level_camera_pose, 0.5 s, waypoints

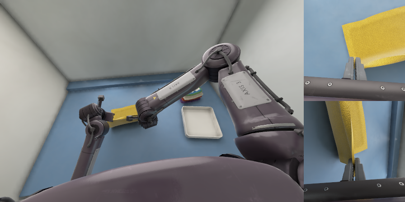R -46 570 320, -15 79 59, -12 -61 78, 3. L -266 567 287, -5 93 35, 99 9 -10, 3. Base. Camera 689, 0 80 59, 100 0 0
R489643330485579559488439578003 L433642322495593535599509490003 B500500500

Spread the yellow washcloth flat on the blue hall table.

R491651320486577562489437576004 L434651312494594534599510489004
